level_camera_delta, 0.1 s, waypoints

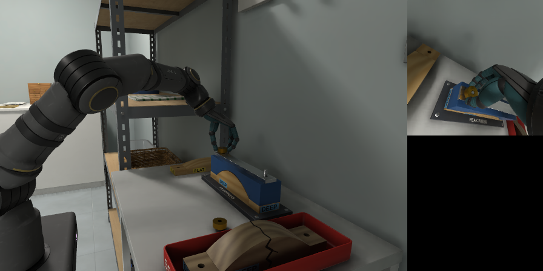R 57 192 763, 0 100 1, 100 0 3, 24, tips 8 20 105, 19 54 106, 3 59 106. Base. Camera 1118, 0 20 98, 100 -1 0

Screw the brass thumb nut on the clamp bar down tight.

R500498498500500500503t500499500i499502500m500502499 B500500500
